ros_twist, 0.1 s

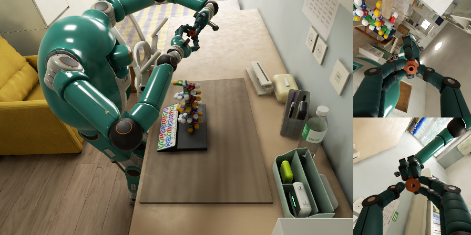R 450 52 1143, 35 93 -1, -63 25 73, 25, tips 0 -22 146, 12 21 146, -12 19 147. L 458 76 1146, -35 -94 0, 47 -17 87, 20, tips 0 19 145, 12 -19 146, -12 -18 146. Base. Camera 498 -885 1588, -13 71 -69, 99 6 -13

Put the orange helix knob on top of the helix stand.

right_twist: {linear: {x: 0.000, y: 0.000, z: 0.000}, angular: {x: 0.00, y: 0.00, z: 0.00}}
right_gripper: {position: 0.008}
right_thumb: {thumb_x: 0.000, thumb_y: 0.059, thumb_z: -0.020}
right_index: {index_x: 0.000, index_y: -0.049, index_z: -0.015}
right_middle: {middle_x: 0.000, middle_y: -0.046, middle_z: -0.019}
left_twist: {linear: {x: 0.000, y: 0.000, z: 0.000}, angular: {x: 0.00, y: 0.00, z: 0.00}}
left_gripper: {position: 0.005}
left_thumb: {thumb_x: 0.000, thumb_y: 0.000, thumb_z: 0.000}
left_index: {index_x: 0.000, index_y: 0.000, index_z: 0.000}
left_middle: {middle_x: 0.000, middle_y: 0.000, middle_z: 0.000}
cmd_vel: {linear: {x: 0.000, y: 0.000}, angular: {z: 0.00}}
